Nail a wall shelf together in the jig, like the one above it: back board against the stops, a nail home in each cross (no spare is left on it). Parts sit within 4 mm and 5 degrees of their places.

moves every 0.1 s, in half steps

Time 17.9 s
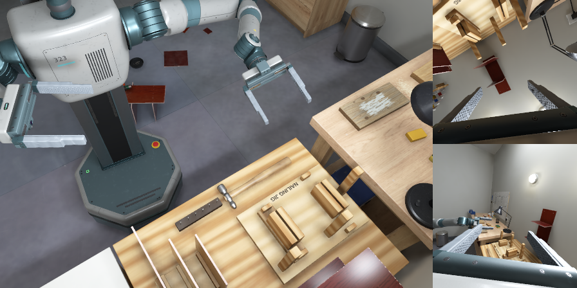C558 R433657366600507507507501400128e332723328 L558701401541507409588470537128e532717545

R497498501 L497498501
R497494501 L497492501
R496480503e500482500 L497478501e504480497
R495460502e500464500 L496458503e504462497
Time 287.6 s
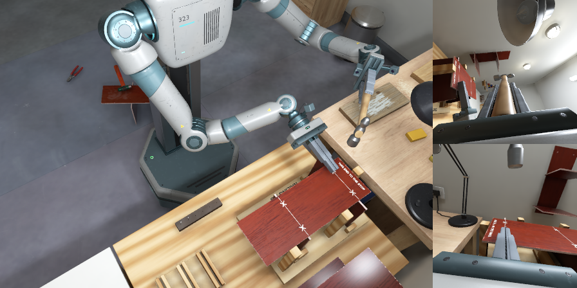C558 R603746377554519418416500445001e487760419 L620704418464477410512403520032e604750547

Le493510488
Le493510488
L496494500e493510488
L493540497509500495500e498500504
L492674485545500480500e520466536
L494750486568500470500e536446546
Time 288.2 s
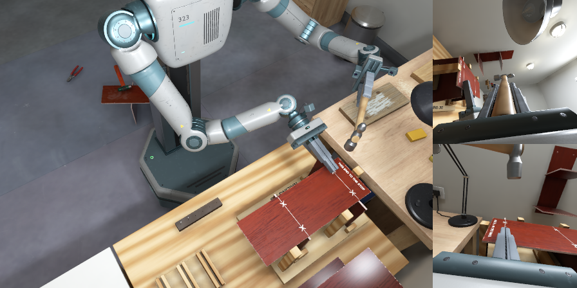C558 R603746377554519418416500445001e487760419 L620712417464485408508401512032e605748550

L496588498520500490500e506488514
L498356514456500519500e471548455
R497502501502500501506 L497292516446500525500e478542449
R496502500502500501490 L498340514e484532455
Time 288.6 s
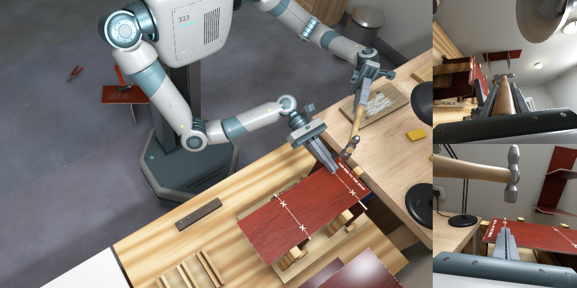C558 R603746377554519418416500445001e487760419 L620710417464484408509401514032e605748549

L498446508480500508500e484524474
Le492514485
Le493512488
Le493512488
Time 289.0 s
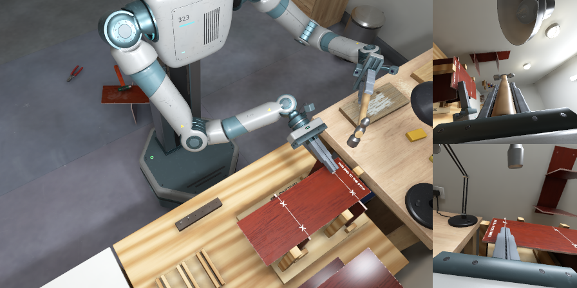C558 R603746377554519418416500445001e487760419 L620704418464477410512403520032e604750547

Le493510488
Le493510488
Le493510488
Le493510488
Le494510488
Le494510488
Le494510488
Le493510488
R497498501500500500500
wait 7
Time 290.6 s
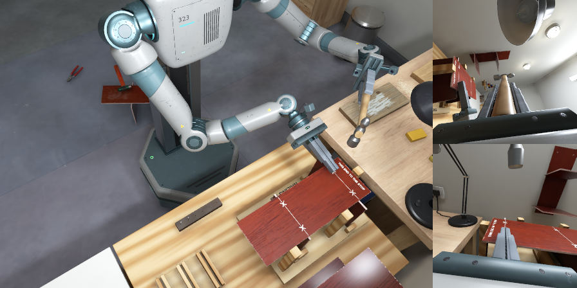C558 R603746377554519418416500445001e487760419 L620704418464477410512403521032e603750547

R497498501500500500513
hold
hold
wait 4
R493492505
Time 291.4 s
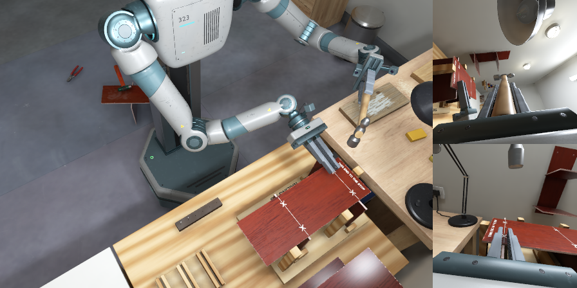C558 R603746377554519418416500445014e487760419 L620704418464477410512403521032e603750547

R489482513
R473474529500498500500
R453472546500496500500 L495494502
R431474533497486496500
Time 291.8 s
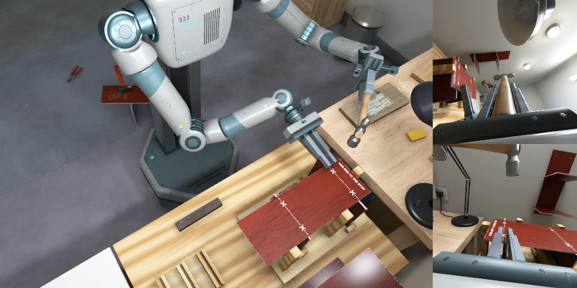C558 R600743381555519418417500444014e485761420 L620704418464477410512403521032e603750547

R412474498495472493500
R401474457492460489500
R396474435491454487500
R397472433488452488500
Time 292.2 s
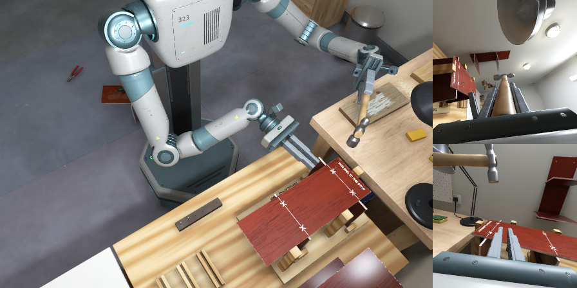C558 R585740378570513430429501430014e463765407 L620704418464477410512403521032e603750547

R403470438483452490536
R412468449478454491500
R419468457472458493500
R425472466467462495500
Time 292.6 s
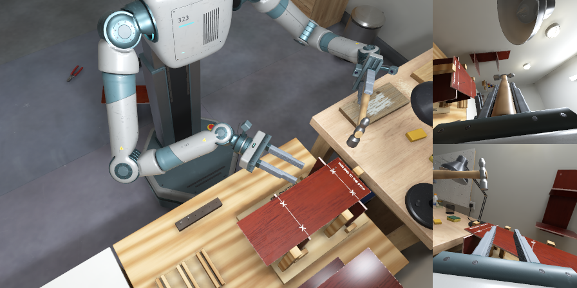C558 R569734368588501452452493412050e432757386 L620704418464477410512403521032e603750547

R433474474463466498500
R442476481459470498500
R449476486456472499500
R454480494456474499500
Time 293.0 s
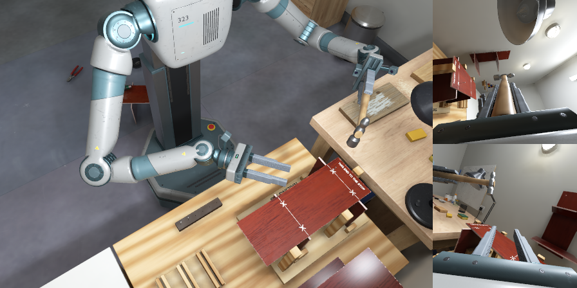C558 R559730364595491469468472409050e413748379 L620704418464477410512403521032e603750547

R457480497455476501500
R462482500453478500500
R464480501453480500500
R467482504453480500500
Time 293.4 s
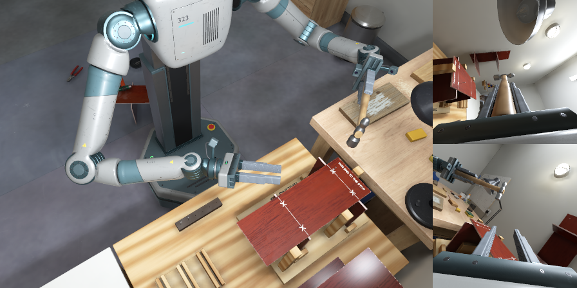C558 R553728364598486485480449417050e403744378 L620704418464477410512403521032e603750547

R467482504453480500500
R467484504452480499500
R465484503452480499500
R465484503454480498500
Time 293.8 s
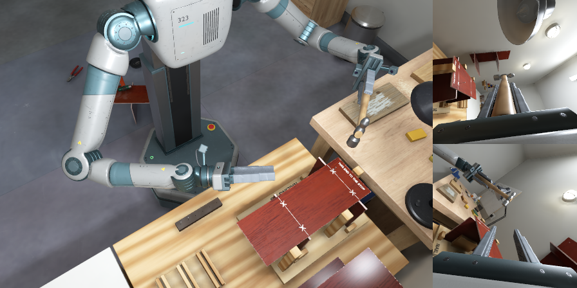C558 R548725364599484501489428432050e399746382 L620704418464477410512403521032e603750547

R465484503454480498500
R467484504454480498500e498502504
R467484504453482500500e497492492
R465484503453482500500e498486486
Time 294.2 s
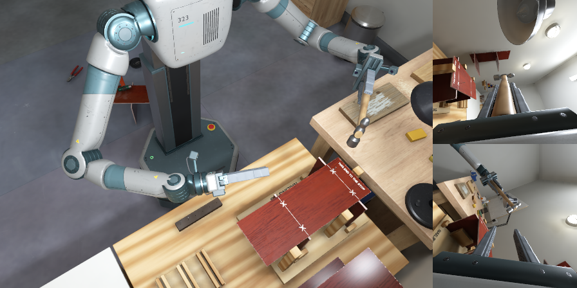C558 R543723365598486516495412453050e398747384 L620704418464477410512403521032e603750547

R464486505453480500500e499484484
R465486503452480499500
R465486503452480499500
R465490503453480500500
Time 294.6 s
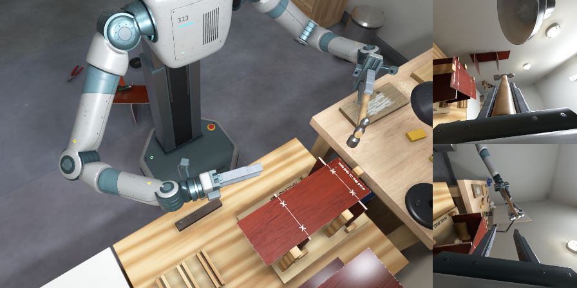C558 R537721365595492530499402478050e398744381 L620704418464477410512403521032e603750547

R466490501458482500500
R472490502465486499500
R479492501476490499500
R486494502485494499500
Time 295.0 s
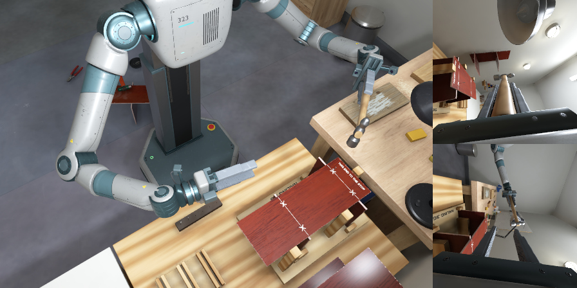C558 R533720365593498538499400496050e397741378 L620704418464477410512403521032e603750547

R492496503493496501500
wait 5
R499498502
hold
hold
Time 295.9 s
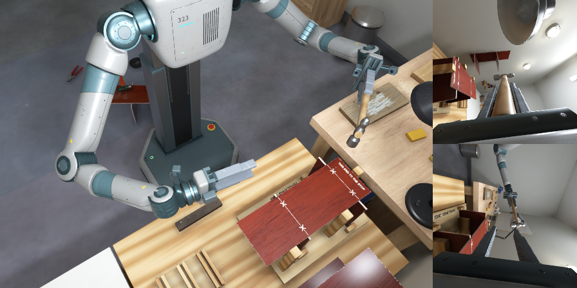C558 R533720365592500540500400500050e397740377 L620704418464477410512403521032e603750547

hold
L491500505495500497500
L486506506492498494500
L480510508489498490500
L483528507494498488500e471528491
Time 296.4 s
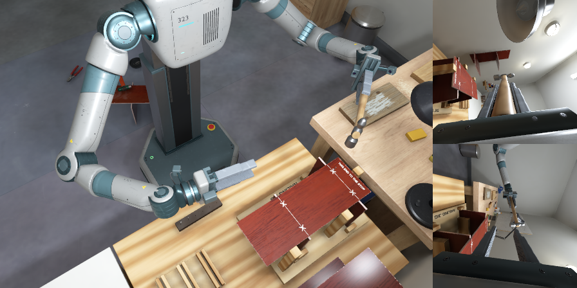C558 R533720365592500540500400500050e397740377 L618705419464476410508403522032e601751548

L493614497523498480500e489506510
L507716486556498471500e517474528
L511734486562500472500e532462526
L500530500504500497500e496504494
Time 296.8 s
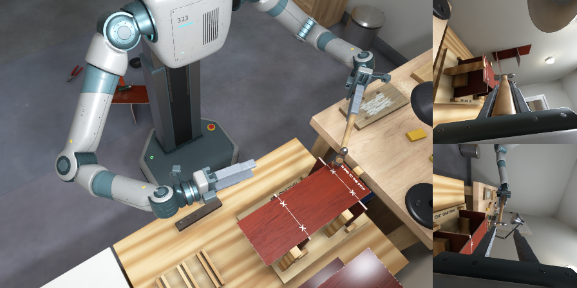C558 R533720365592500540500400500050e397740377 L618731417463502407493400501033e603749552

L487370514460500519490e470540466
L496466500502498501490e513486504
L507602495540500481490e546450524
L501542503516500494490e518480513
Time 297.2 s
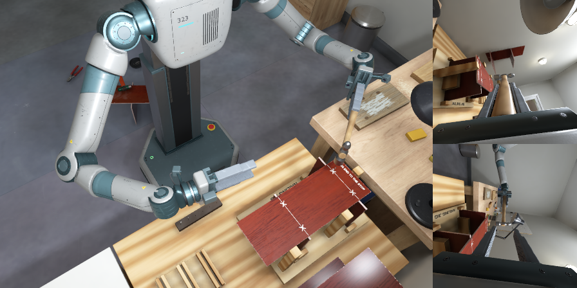C558 R532720365592500540500400499050e398740377 L618729416463498407496400504032e601751550

L493386519467500513490e483524476
R499500502 L495478506496498505500e498502499
L508600497529500485500e523472511
L500542500508500497500e500500500
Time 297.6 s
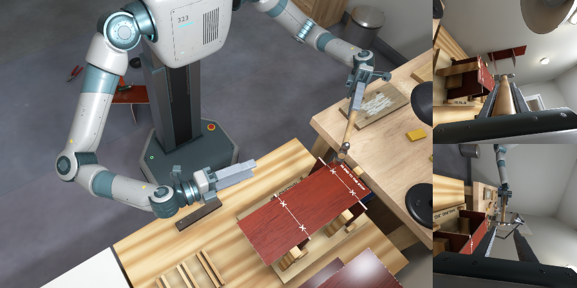C558 R533720365592500540500400499050e397740377 L618729417463500407495400502032e603749552

L493384514462500515500e472538466
L496472503496498503500e504496500
L505600498531502486500e526470510
L499542502508502497500e501500498
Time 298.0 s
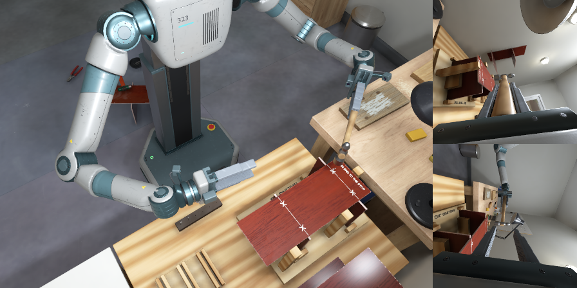C558 R532720365592500540500400500050e397740377 L618729417463500407495400502032e603749552

L493384514464500516500e471538468
L496472503496498503500e502500501
L505600498531500486500e525472512
L499542502508502497500
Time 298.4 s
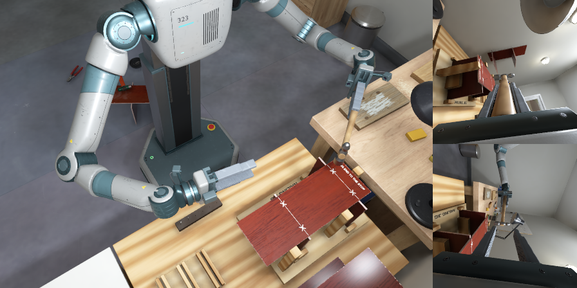C558 R532720365592500540500400500050e397740377 L618729417463501407495400501032e603748552

L493384514462500515500
L496472503496498505500
L504602495531500486500
L499542502508500497500
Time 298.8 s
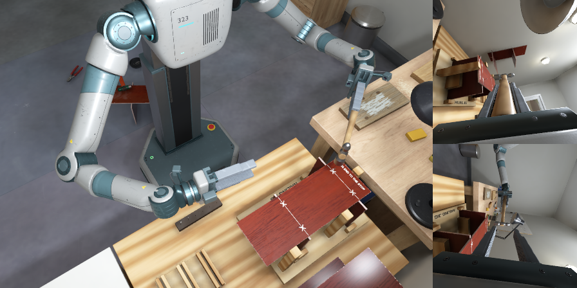C558 R532720365592500540500400499050e397740377 L618729417463501407495400501032e603749551

L490348517453500520500
L485300522447498523500
L487348518457502515500
hold
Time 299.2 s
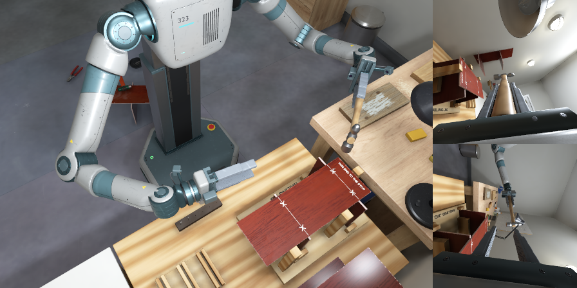C558 R533720365592500540500400500050e397740377 L617710419464481409502402520032e598755546

hold
hold
L498496504
hold
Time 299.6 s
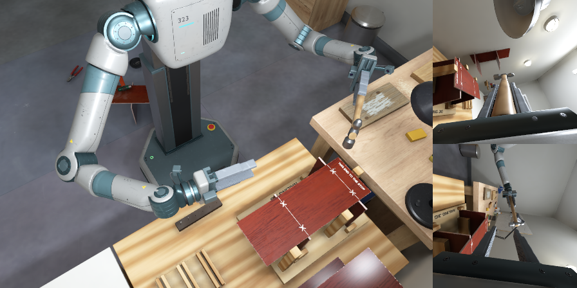C558 R533720365592500540500400500050e397740377 L617707419463477410504403523032e598755546

hold
L496494503494500504500
hold
L498496504
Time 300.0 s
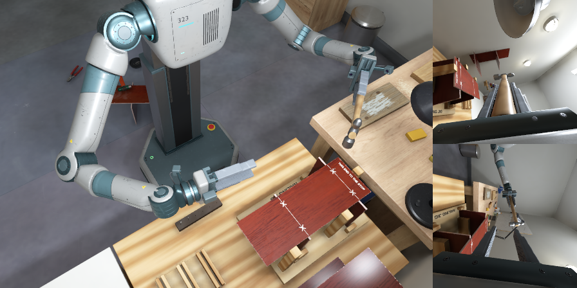C558 R533720365592500540500400500050e397740377 L616707419464476410504403524032e598756545

hold
hold
hold
L495498502496498500500
L495502502494498499500
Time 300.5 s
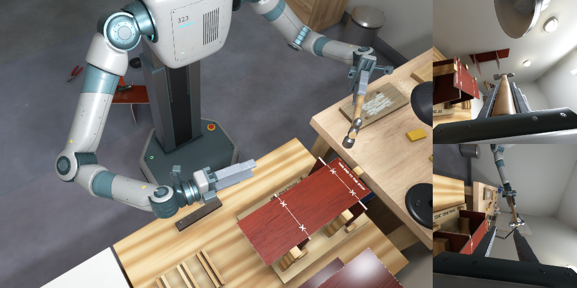C558 R533720365592500540500400500050e397740377 L617707419464476410504403524032e597756546

L492506503
L496532500500498496500e498498508
L509660486540498481500e528460538
L521758479570500469500e554434548
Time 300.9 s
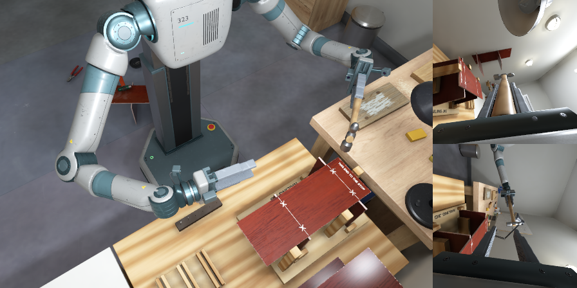C558 R532720365592500540500400500050e397740377 L616715419464482408500402519032e597755548

L510612494530500488500e520474518
L491402514468500511500e475532473
L493460505496498505500e503498504
L505596498534500485500e535464515
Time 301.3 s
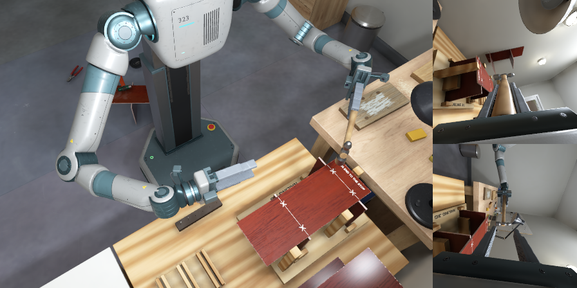C558 R533720365592500540500400499050e397740377 L617721418464490407497401512032e599752551

L502558501513502495500e505494503
L491390514464500514500e471538468
L496460503496498505500e502498501
L506596496534500485500e533464514
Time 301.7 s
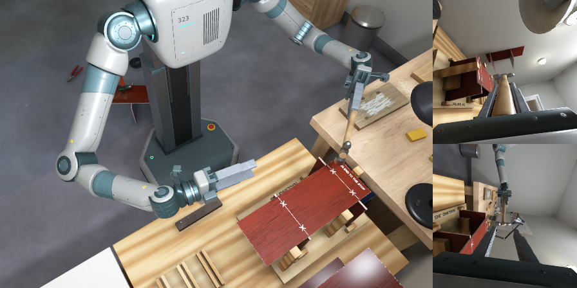C558 R533720365592500540500400499050e397740377 L617724418464491407497401511032e600752551

L502558501513502495500e504494502
L490388515463500513500e468538469
L496460505496496503500e505496504
L508596497534500485500e533464514
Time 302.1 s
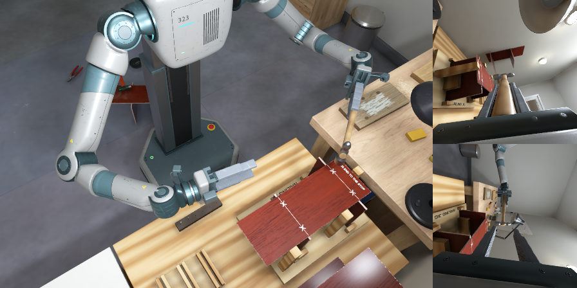C558 R533720365592500540500400499050e397740377 L617721418464491407496401511032e600752551

L502558501513502495500e505496503
L493388514463502513500e469538467
L496460505496498505500e503498504
L508594497532500484500
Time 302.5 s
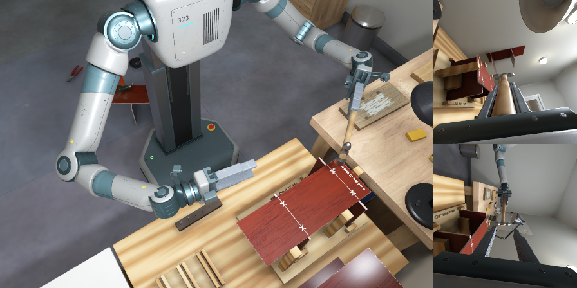C558 R533720365592500540500400499050e397740377 L617722418463491407496401511032e600751551

L502556501513500495500
L491388514462500515500
L496460503496498505500
L508596497531500486500e534462516
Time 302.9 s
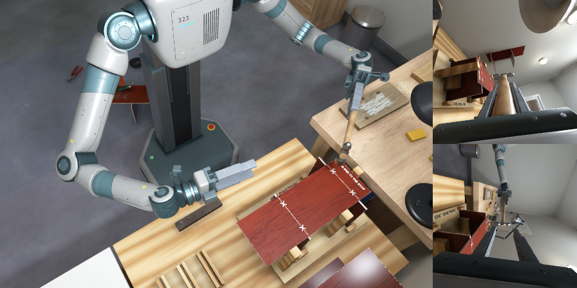C558 R533720365592500540500400499050e397740377 L617722418464491407496401511032e600752550

L504558502512500497500e507490508
L492386516462500515500e472534475
L495452506493498505500e501498503
L508598497535500483500e535462515
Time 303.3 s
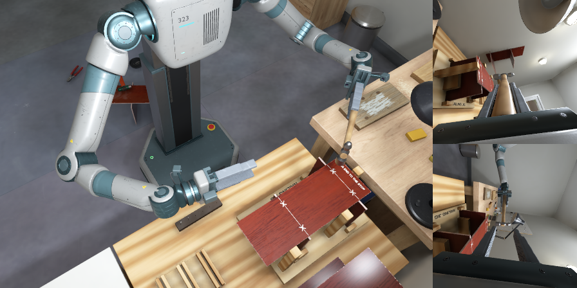C558 R533720365592500540500400499050e397740377 L617721418464491407497401511032e600751551

L503574499519502493500e508490506
L491390514464500514500
L493438505488498507500
L509590495532500484500
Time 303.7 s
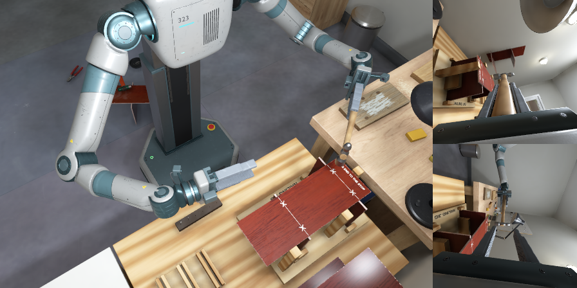C558 R533720365592500540500400499050e397740377 L617724417464492407497400509032e600752551

L504588500521502493500
L493402514466500515500e472534475
L493426510482498509500
L508578497529500485500
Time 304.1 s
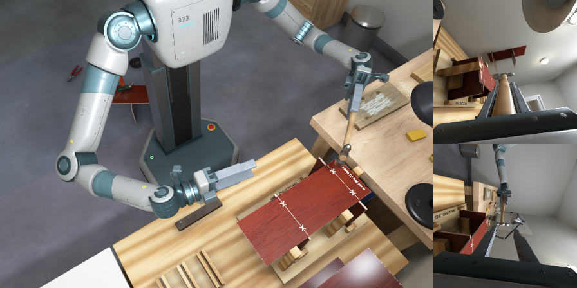C558 R533720365592500540500400499050e397740377 L617721417464491407496401511032e600752551

L505600498527502491500
L494414513470500512500
L490412511479498512500
L505564498526500488500e535460519
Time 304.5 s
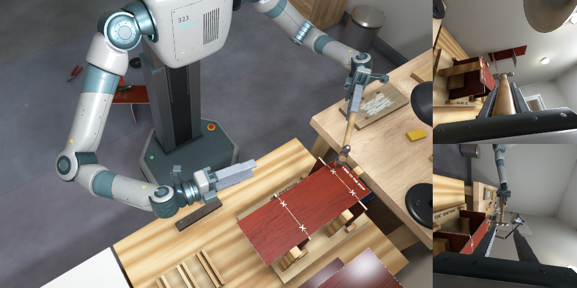C558 R533720365592500540500400499050e397740377 L617722417464491407496401511032e600752550

L507610499529502490500e523472518
L497432512475500510500e482522482
L483310521446498525500e458550462
L483310521452498517500e475532468
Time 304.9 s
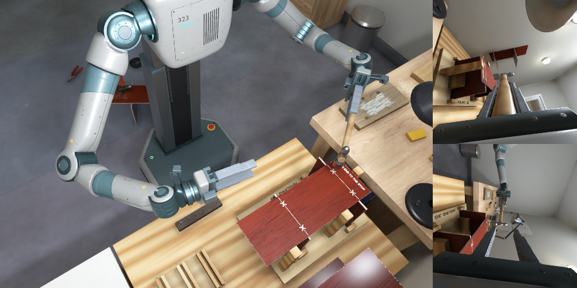C558 R533720365592500540500400499050e397740377 L617720418464490407497401512032e600751551

L487406518e473534469
hold
hold
hold
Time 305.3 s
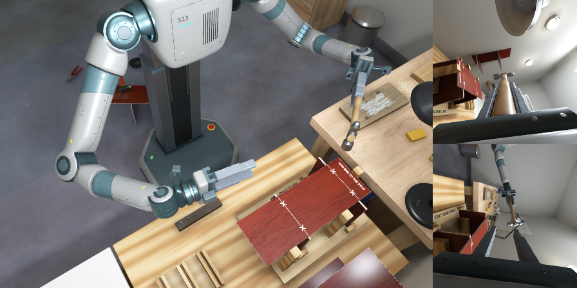C558 R533720365592500540500400500050e397740377 L616709420464478409501403523032e598754548

L499494502492500503500
hold
L496496503492500503500
L494500504493500501500e482518482
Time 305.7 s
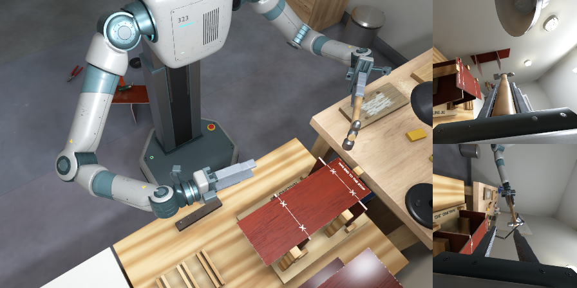C558 R533720365592500540500400500050e397740377 L616709420464477410502403524032e597755548

L491504505491500500500e475526477
L491506505e469532472
L502600492520500492500e492508498
L518746476565500476500e532464526
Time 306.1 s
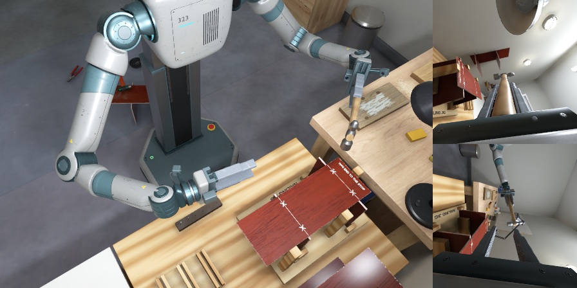C558 R533720365592500540500400499050e397740377 L615713420464477410500403524032e594758546

L517692484552500480500e529468527
L496460509484500506500e485518481
L489412514474498512500e477524482
L504558497525500490500e530472512
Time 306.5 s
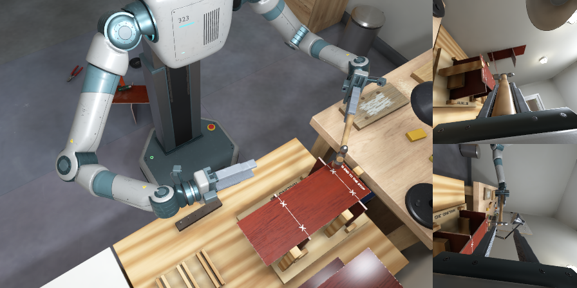C558 R533720365592500540500400499050e397740377 L616724418464488408497401514032e595756548

L506602496528502489500e520480510
L494436508476500508500e481522475
L490410511474498512500e479522483
L506558496523498489500e529472514
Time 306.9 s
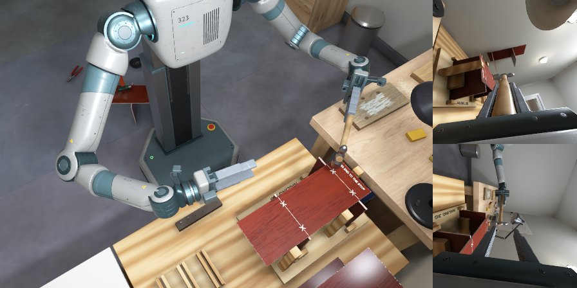C558 R533720365592500540500400499050e397740377 L616724418464489408497401514032e595756548

L507602499527502491500e517482510
L493436510476500508500e479524474
L489410513473498514500e477524482
L504558495523500489500e528474511
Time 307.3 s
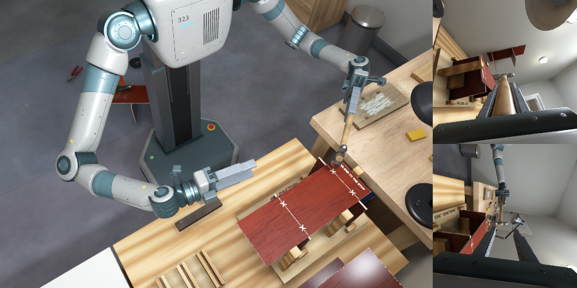C558 R533720365592500540500400499050e397740377 L616724418464488408496401514032e595756548

L505604498529502490500e521480512
L493436510478500509500e481522475
L490408511473498514500e479524483
L506558496522500491500e528474511
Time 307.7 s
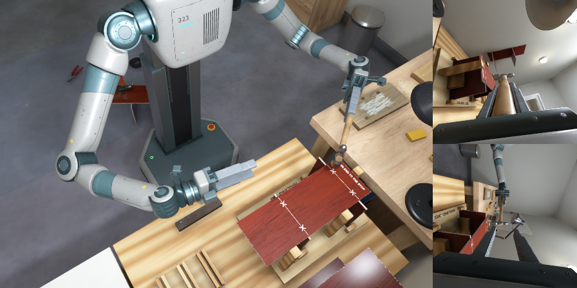C558 R533720365592500540500400499050e397740377 L616724418464488408497401514032e595756548

L508604497528502489500e519480511
L493438510478500509500e480522477
L489408513473498514500e475526483
L504558497522498491500e526476510
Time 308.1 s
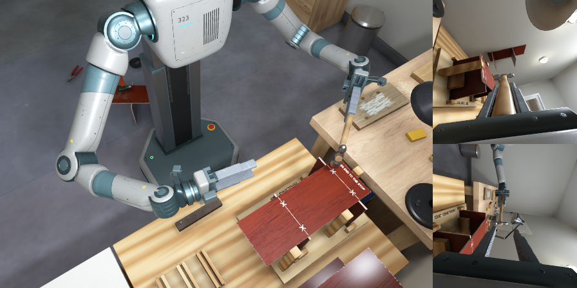C558 R533720365592500540500400499050e397740377 L616724418464488408497401514032e596756548

L505604498528502489500e519482511
L493438510476500508500e481524475
L490408511472498513500e475526479
L506556496522500491500e526474510
